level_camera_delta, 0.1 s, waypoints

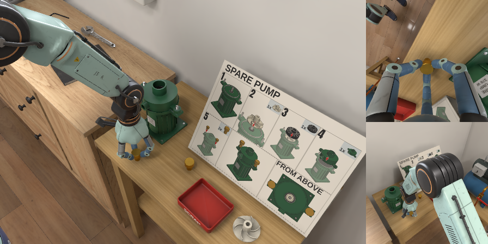R -155 809 591, -1 100 -1, 67 1 75, 23, tips 0 -19 146, 17 10 145, -18 10 146. Camera 1625, -1 75 66, 100 2 0

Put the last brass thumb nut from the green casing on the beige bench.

R501500500500500500510t500494501i505502501m495503500
